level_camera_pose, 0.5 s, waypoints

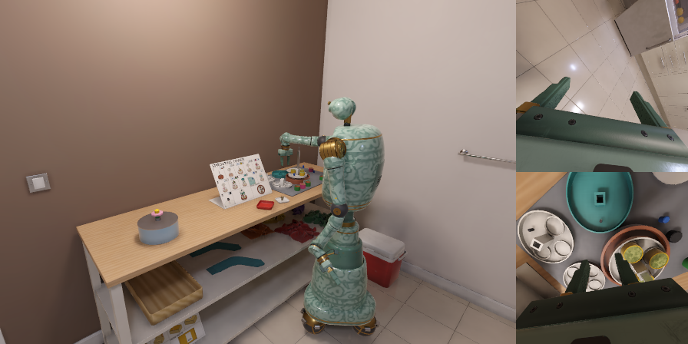R 217 618 2151, 0 100 1, 90 -1 43, 46. L 436 1033 1263, 49 60 -63, -29 -57 -77, 110. Base. Camera 1621, 0 30 95, 100 0 0
R554655788500600501590499543046 L609758566549560437471443423110 B500500500

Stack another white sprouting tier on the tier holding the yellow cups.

R529660785467589532570500572046
